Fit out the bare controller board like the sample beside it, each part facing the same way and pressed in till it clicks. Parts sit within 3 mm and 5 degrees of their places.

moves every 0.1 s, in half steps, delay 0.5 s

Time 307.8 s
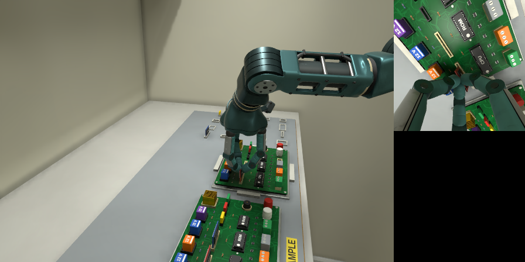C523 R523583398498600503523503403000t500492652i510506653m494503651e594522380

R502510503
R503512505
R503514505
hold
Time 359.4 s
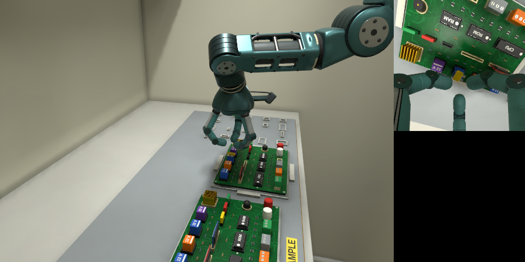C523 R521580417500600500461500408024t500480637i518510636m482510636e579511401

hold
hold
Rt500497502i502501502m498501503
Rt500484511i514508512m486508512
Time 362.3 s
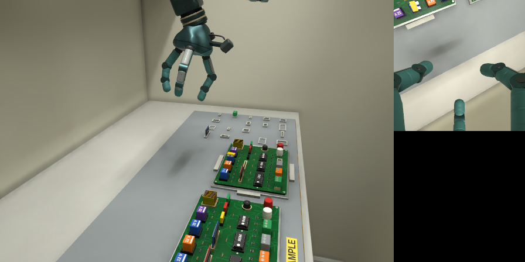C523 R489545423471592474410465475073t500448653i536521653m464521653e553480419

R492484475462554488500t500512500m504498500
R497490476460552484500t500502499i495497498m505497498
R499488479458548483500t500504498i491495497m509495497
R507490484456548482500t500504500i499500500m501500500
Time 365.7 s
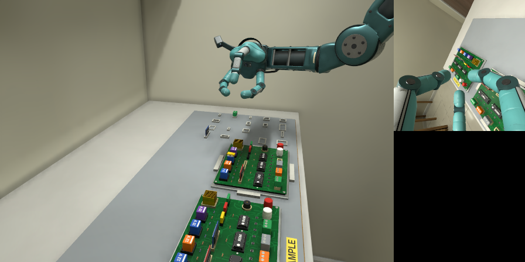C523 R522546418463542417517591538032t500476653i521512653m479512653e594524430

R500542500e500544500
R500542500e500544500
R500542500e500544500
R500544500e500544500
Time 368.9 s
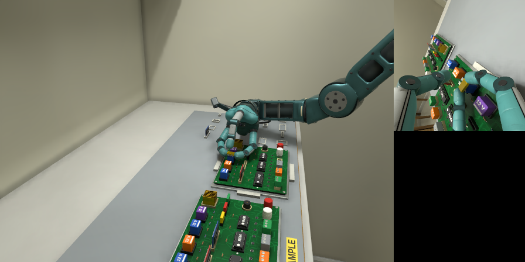C523 R521584418465542416516591539024t500476653i516509651m484509651e591554432

R500434512504504491500
R504428526508510479500
R507444551514520461500
R508468572519528447500
R507486582522534440500
R506492585524538442500
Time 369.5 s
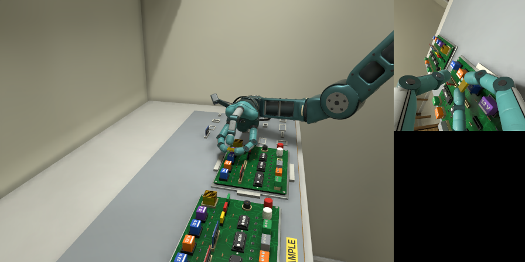C523 R521578419465543417517590539024t500476653i516509651m484509651e593555431

R506496585526544445500
R507500582528546449500
R507504582531548451500
R508508584533552454500
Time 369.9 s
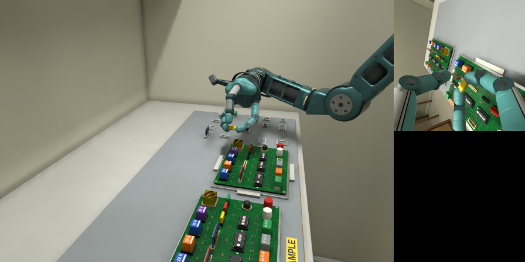C523 R522569430469562428549576544024t500476653i516509651m484509651e595555434

R507512582534554459500
R507518582536556462500
R505526583539556468500
R505536579539556472500
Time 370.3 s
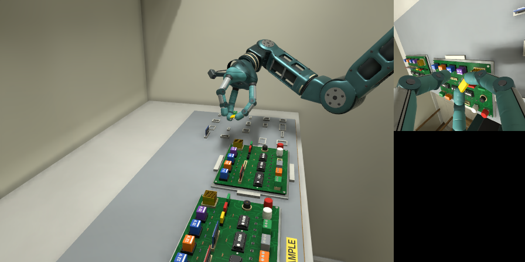C523 R524569448478583449584542533024t500476653i516509651m484509651e593551438

R507554566534546480500
R504568546526534485500
R504566526514518492500
R501550509506506499500
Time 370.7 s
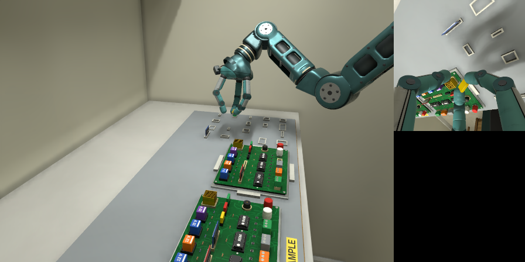C523 R526572466490597477599511503024t500476653i516509651m484509651e590550438

R503530501
hold
hold
R499500498
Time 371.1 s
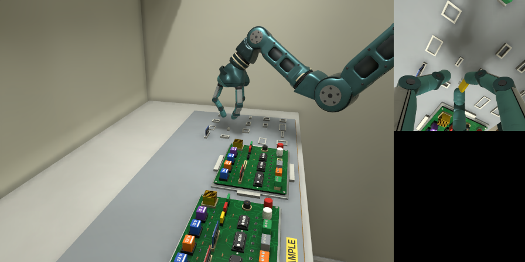C523 R527583479500600498597500474024t500476653i516509651m484509651e589552435

hold
hold
R498506501
R498512504
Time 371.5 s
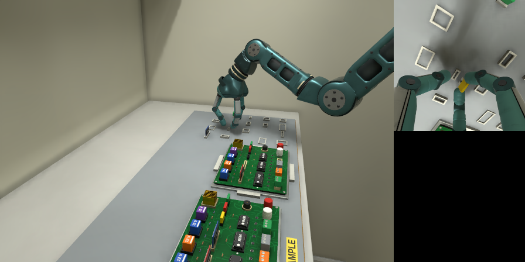C523 R527588479500600500596500473024t500476653i516509651m484509651e591553433

R498514504
R497510502
R494504501
R494500501
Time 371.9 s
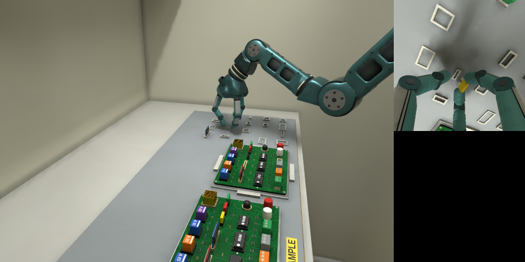C523 R527589479500600500596500473024t500476653i516509651m484509651e591553433

R494498501
hold
R496500500
R496500500
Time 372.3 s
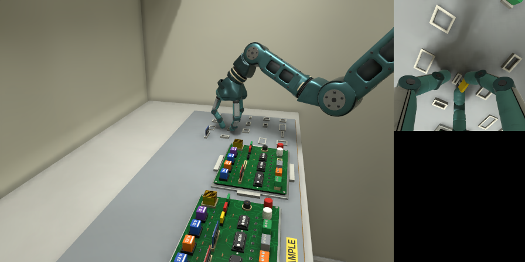C523 R526591480500600500596500474024t500476653i516509651m484509651e590553433

hold
R495498503
R492500502
R492500502
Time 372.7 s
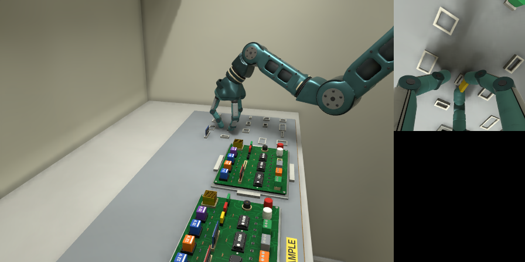C523 R525591480500600500596500474024t500476653i516509651m484509651e590552434

hold
hold
R502494499
R502488499
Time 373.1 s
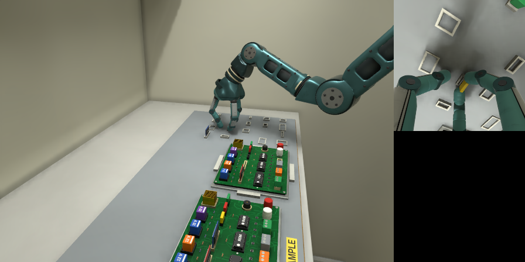C523 R524590480500600500596500474024t500476653i516509651m484509651e589552434

R500488500
R498490501
R496494500
R494494501
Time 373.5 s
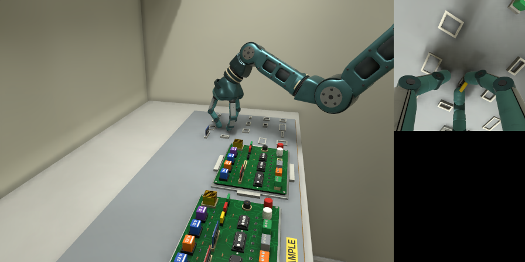C523 R524590480500600500596500474024t500476653i516509651m484509651e589551434

hold
hold
hold
R502502499503500510500
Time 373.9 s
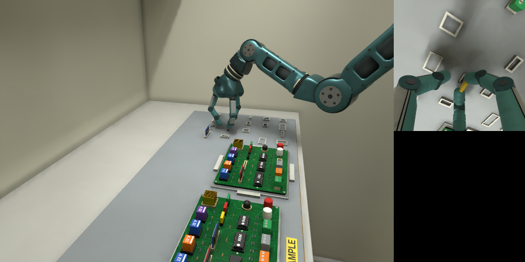C523 R523588480500600500596500473024t500476653i516509651m484509651e588551435

R504504500507500519500
R504504500506500518500
R502502499
R500502500
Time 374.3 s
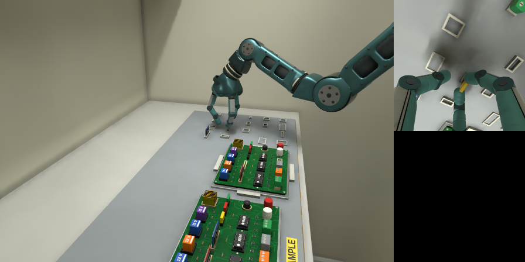C523 R523588481500600500596500474024t500476653i516509651m484509651e588550435

R500504500
R501504502
R501502502
R500502500
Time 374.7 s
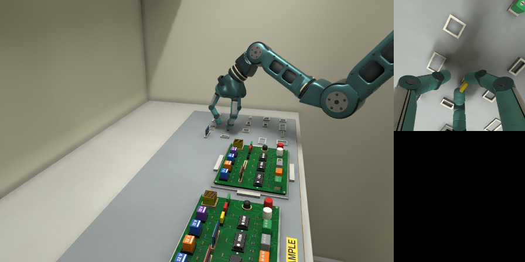C523 R523588480490599503596511474024t500476653i516509651m484509651e592554432

R498500497
R499502498
hold
R501502502
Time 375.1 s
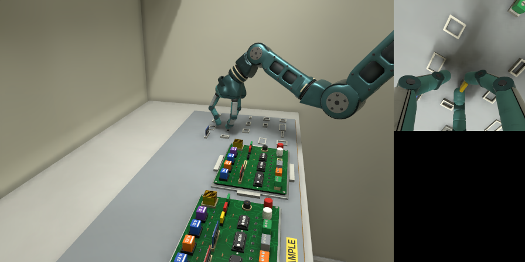C523 R523589481490599503596510474024t500476653i516509651m484509651e592554432

R500504500
R500506500
R500506500
hold
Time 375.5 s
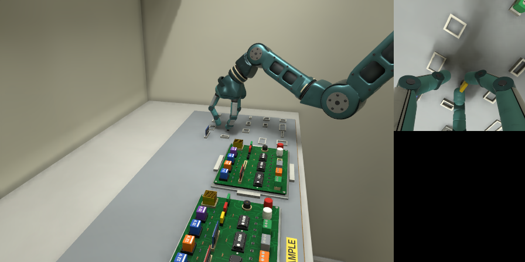C523 R523589480490599503596510474024t500476653i516509651m484509651e592554432

hold
hold
Ri503502499m497502499
hold
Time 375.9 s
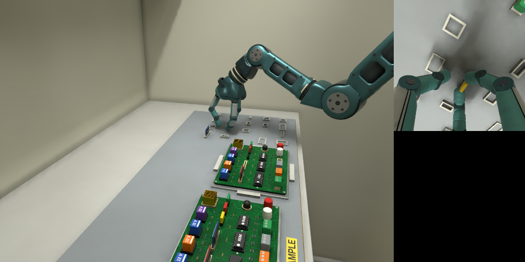C523 R523590481490599503596511474024t500476653i516509651m484509651e593554432

hold
Ri503502499m497502499
Ri505503501m495503501
Ri505503502m495503502
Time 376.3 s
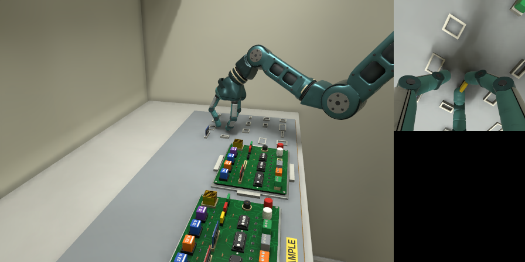C523 R523590481490599503596511474025t500476653i516509651m484509651e593554432

Rm497502502
hold
hold
R500496500
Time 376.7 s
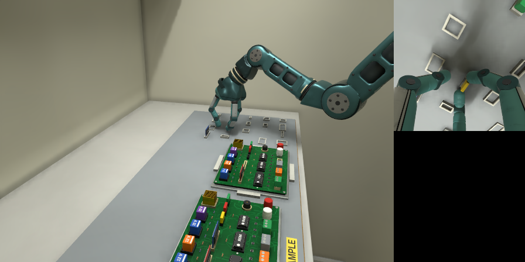C523 R523590481490599503596511474031t500476653i520512650m480512650e593554432

R500490500
R500482500
R500476500
R500470500
R500468500
R500478500
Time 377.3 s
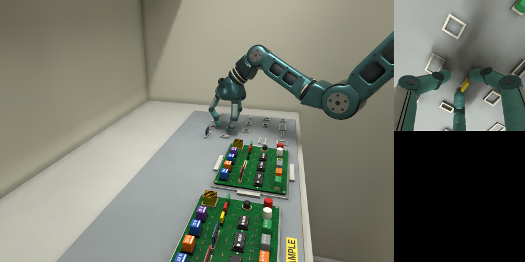C523 R523590481490599503596510474036t500476653i523514652m477513652e593554432

R500492500
hold
hold
R500486500502490499500t500503500i499499501m501499501
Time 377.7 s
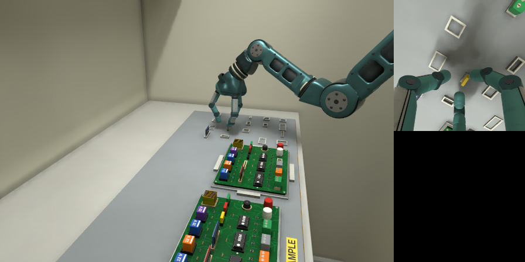C523 R523585481490599503596511474036t500476653i523514652m477513652e591553433

R500474500502478499500t500505500i497498501m503498501
R498472501503458498500i496498500
R497480502506440499500i495497500m505497500
R491486505509428499500i498499499m502499499
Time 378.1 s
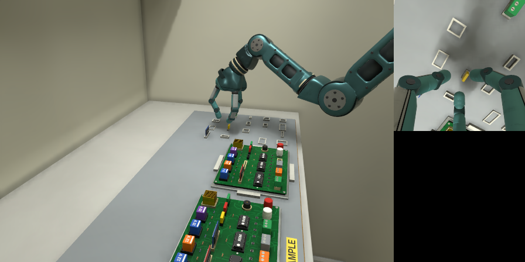C523 R523583481490599503596511474036t500476653i523514652m477513652e591553434

R487490510511424498500t500505498i495497498m506497498
R484492512511424498500t500501500i498499500m502499500
R482492513512424500500t500503499i496498499m504498499
R480494514514424501500t500505498i492496497m507496497
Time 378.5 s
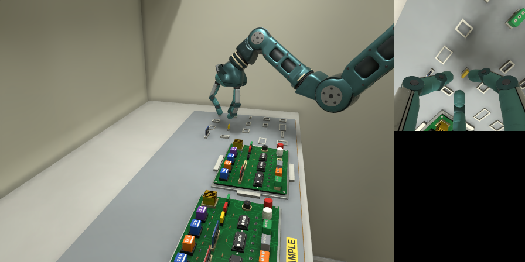C523 R523578481490599503600510501028t500481653i520512653m480512653e589550437

R479494515515424502500t500498500i500500501m500500501
R477496516517426501500m498501501
R475496517519426500500
R476498519521426499500t500498501
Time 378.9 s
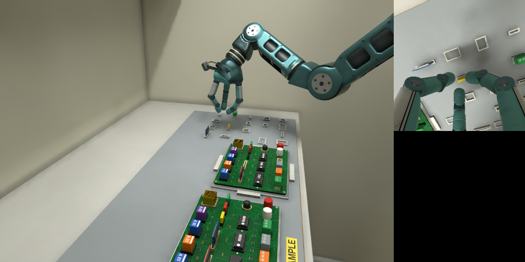C523 R520576482489599505588507546021t500483652i517510652m483510652e586545443

R476498519521426499500
R478498518522426498500
R480498517524426497500
R482500513524426497500
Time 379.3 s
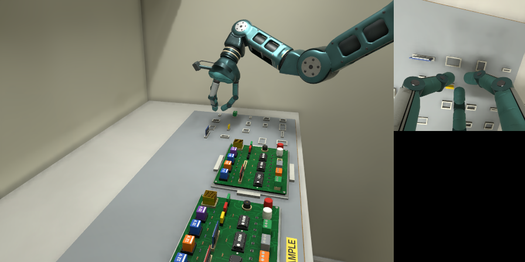C523 R515575486484598510547498588020t500481652i516509653m484509652e578533450

R487500510526426496500
R491500508526428494500
R493502509525428492500
R496502505524428490500
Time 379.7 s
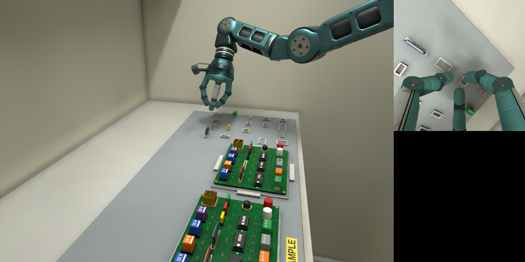C523 R511575490478596516496483599022t500481653i516509653m483510652e571520454

R499502503525428487500
R502500499523428484500
R503498498519428482500
R507498496516428476500
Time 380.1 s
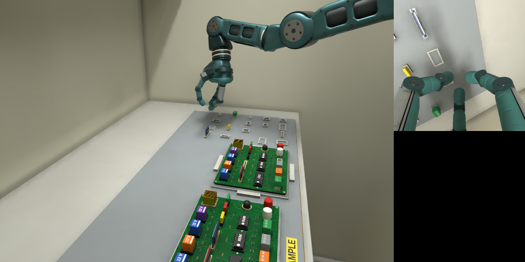C523 R509575492473594520448468579022t500481653i516509653m483510652e566512453

R509498492513428476500
R513496490511428475500
R516498488508428474500
R520498486505428474500
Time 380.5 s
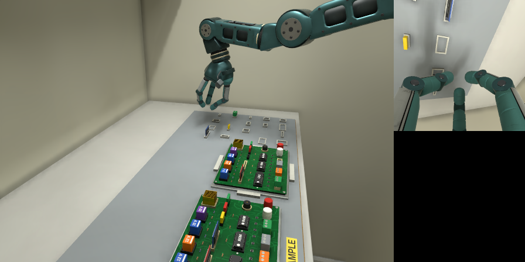C523 R509575493472594520414466538022t500481653i516509653m483510652e563513449

R520500483504428475500
R522502482502428476500
R525502480499426479500
R525502480498424480500
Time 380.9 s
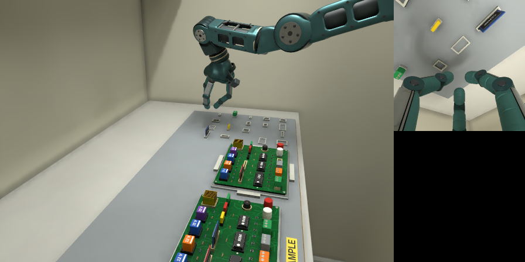C523 R511575491480597515403481487022t500481653i516509653m483510652e561516444

R527504479496426481500
R524504481494426482500
R522506482494424485500
R520508483495424487500
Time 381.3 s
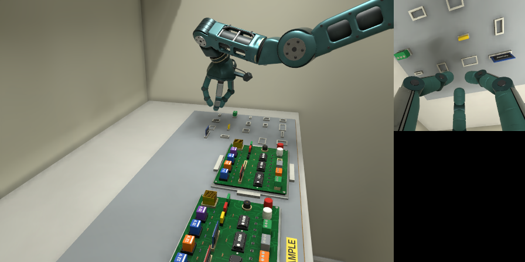C523 R516575487490599508420497440022t500481653i516509653m483510652e564526439

R519508484494424490500
R512510488493428492500
R508510493494434494500
R505514497495450496500
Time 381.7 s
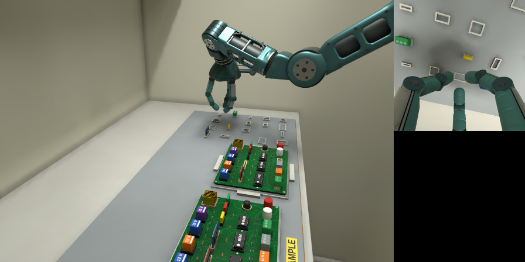C523 R521576483499600502461501408022t500481653i516509653m483510652e570537434

R502514499496466498500
R500510500497482499500
hold
hold
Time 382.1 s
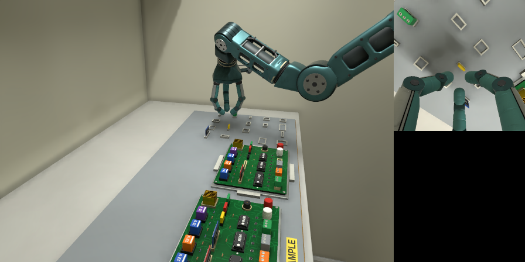C523 R524578480505600499511498401022t500481653i516509653m483510652e576544432

hold
R500516500500502500500
R500532500500504500500
R502542499
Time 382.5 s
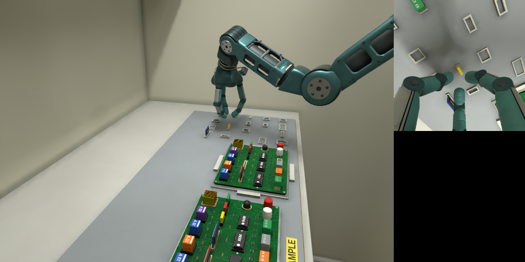C523 R524580480507600498527496404022t500481653i516509653m483510652e578545432

R500538500
R500530500
R500520500
R500510500
hold
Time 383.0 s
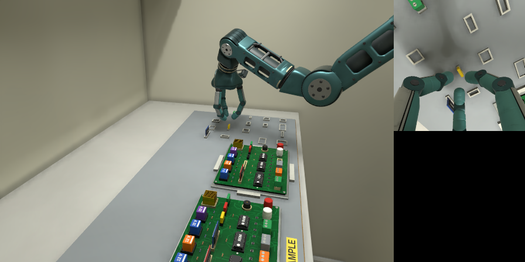C523 R524584480507600498525496403022t500481653i516509653m483510652e579546431

R500500500
hold
Rt500503500i497498500m502499500
Rt500505500i495497500m504498500
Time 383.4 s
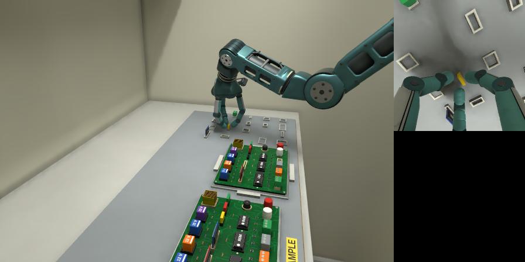C523 R524589480507600498525496403022t500481653i516509653m483510652e579547431

Rt500505500
Rt500505500i495497499m504498500
Rt500505500i495497499m504498500
Rt500505500i495497500m504498500
Rt500501500i499499500m501500500
Rt500504497i494497496m505497497
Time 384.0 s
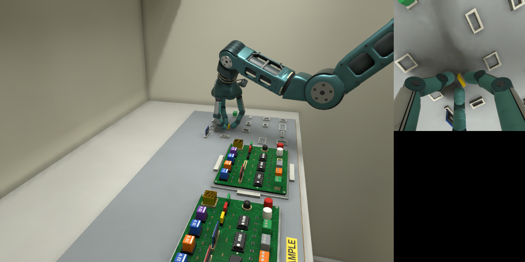C523 R524590480506600498525496403016t500484653i514508653m485508652e580547431

Rt500507496i489494493m509495494
Rt500510494i486492491m512493492
Rt500508496m511494494
Ri487493492m508496496
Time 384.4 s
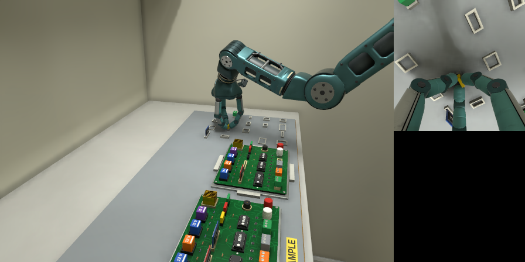C523 R524590480506600498525496403009t500488653i511506653m488507653e580547431

Rm507496496
hold
hold
R500496500
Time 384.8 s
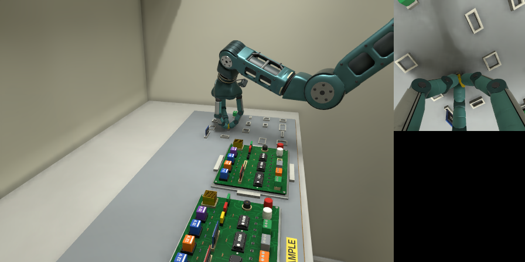C523 R524590480506600498525496403003t500491651i511506653m492504650e580547431

R500484500e502486499
R500468500e502470499
R500454500e500458500
R500446500e500456500
R500450500e500456500
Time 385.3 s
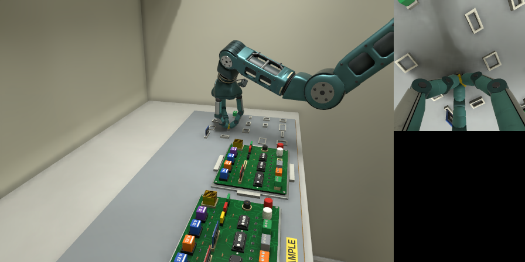C523 R524590480506600498525496403003t500491651i511506653m493504650e579547431

R500456500e500456500
R500460500e502458499
R500458500e502458499
R500458500e502458499
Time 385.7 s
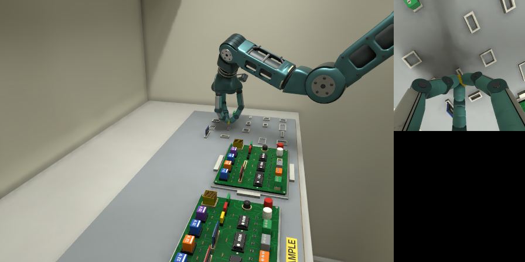C523 R524582480506600498525496403003t500491651i511506653m493504650e579540431

R500462500e502458499
R500472500e503462498
Re503478498
hold
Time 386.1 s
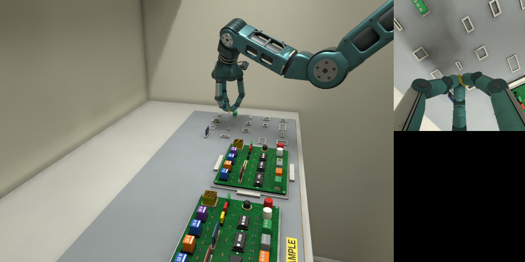C523 R524574480506600498525496403003t500491651i511506653m493504650e579533431

hold
hold
hold
R502498485
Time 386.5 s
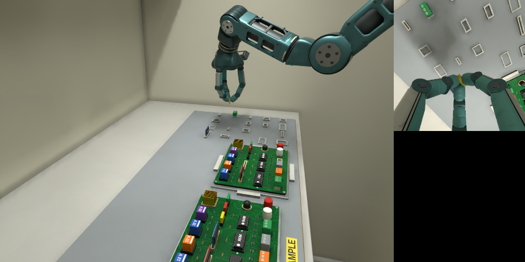C523 R524566480506600498525496403003t500491651i511506653m493504650e579524431

R506498466
R508502444
R512504426
R513504408
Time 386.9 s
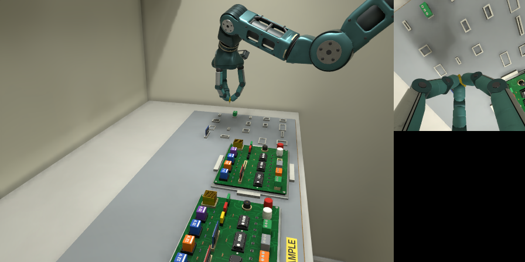C523 R524566480506600498525496403003t500491651i511506653m493504650e580524431

R513506401
R514508399
R514512399
R514514399
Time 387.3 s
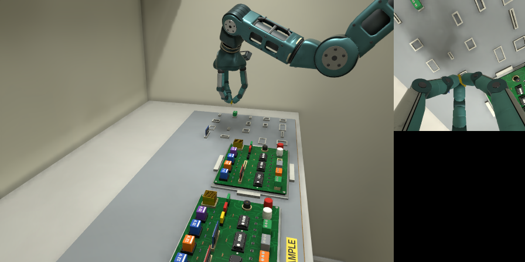C523 R526566470506600498525497403003t500491651i511506653m493504650e582528425

R514518399
R513526401
R513536408
R510548431
